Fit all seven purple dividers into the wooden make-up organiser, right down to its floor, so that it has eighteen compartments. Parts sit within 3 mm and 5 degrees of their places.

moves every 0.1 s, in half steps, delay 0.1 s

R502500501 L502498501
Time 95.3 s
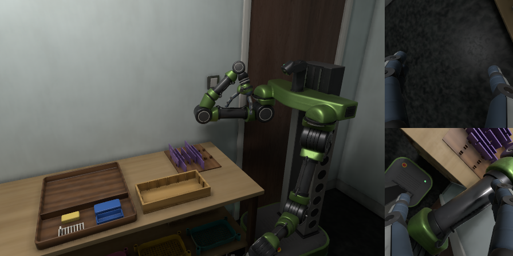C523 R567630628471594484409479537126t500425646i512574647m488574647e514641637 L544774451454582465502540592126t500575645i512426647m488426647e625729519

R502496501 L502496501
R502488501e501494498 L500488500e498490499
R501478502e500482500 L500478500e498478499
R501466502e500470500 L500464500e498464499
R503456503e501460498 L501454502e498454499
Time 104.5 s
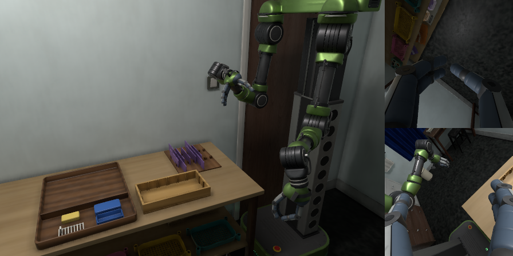C523 R554597562509551414411543516126t500425646i512574647m488574647e600621645 L582673446469595509570529435006t500511644i512488645m488488645e635618525

R498610439492502527500 L538506492486566477500
R503610445495504526500 L538506492486566477500
R507604452497504524500 L538506492486564477500
R509596461500502523500 L536506491487558480500
R508574473501502519500 L529506494488546482500
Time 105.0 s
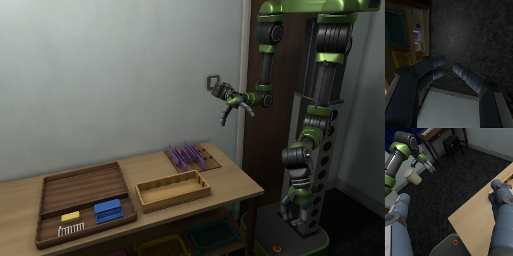C523 R553621549498548412405526516126t500425646i512574647m488574647e607621648 L590675444491599509533511406012t500515645i512486646m488486646e637619528

R507552483503502513500 L521504498491532487500
R506528493
L504498499
R501502502 L502498501500502500500
hold
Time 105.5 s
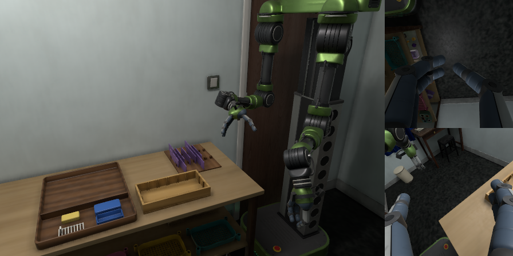C523 R554630545494548413403519517126t500425646i512574647m488574647e608621649 L594676443499600505516505401012t500515646i512486646m488486646e638619530

hold
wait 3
R503496503 L503496505
R503496505
hold
hold
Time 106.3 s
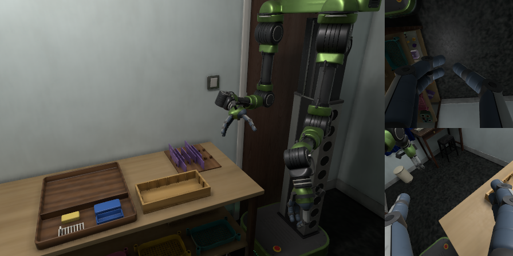C523 R554630546494548413403519517126t500425646i512574647m488574647e608621649 L594676443499600505516505401012t500515646i512486646m488486646e639619530

hold
hold
B500501496
B499502489
B498504481
B496506474
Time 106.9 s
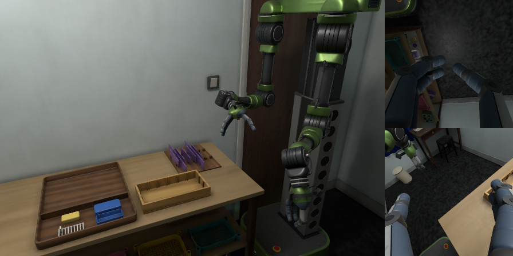C523 R553630547492548413404519519126t500425646i512574647m488574647e609621649 L591676444499600505514505401012t500515646i512486646m488486646e638619530

B496508467
B495510460
B495511453
B494512447
B494514441
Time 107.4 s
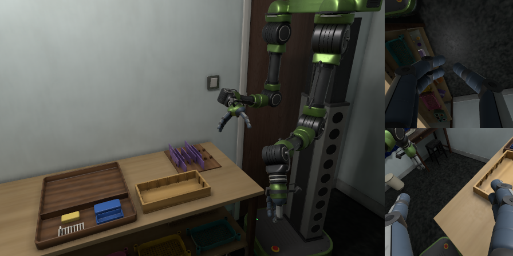C523 R550630560477548415408519535126t500425646i512574647m488574647e622621651 L569676451500600505497505400012t500515646i512486646m488486646e629619528

B493515436
B493516431
L502498501 B492517427
B492518424
B492519421
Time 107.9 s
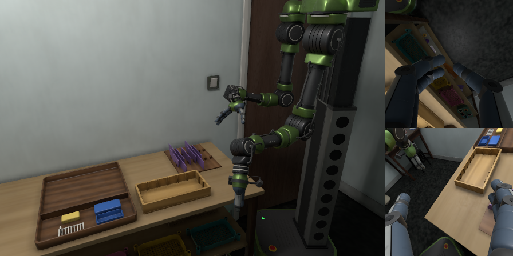C523 R548630578458548423419519556126t500425646i512574647m488574647e638621649 L541676468501600505473505404012t500515646i512486646m488486646e619619528

B492519419
B491519418
B491519418
B491520417
B492520418
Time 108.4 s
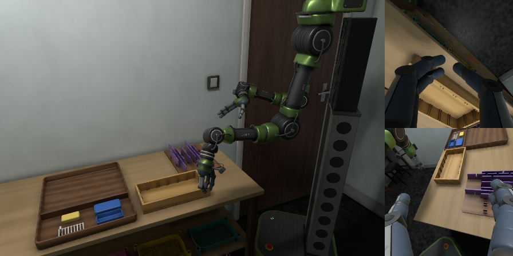C523 R551630601437548440440519578126t500425646i512574647m488574647e659621641 L511676498503600504445505417012t500515646i512486646m488486646e604619532

B492519420
B492518423
B492517426
B492516429
B493515433
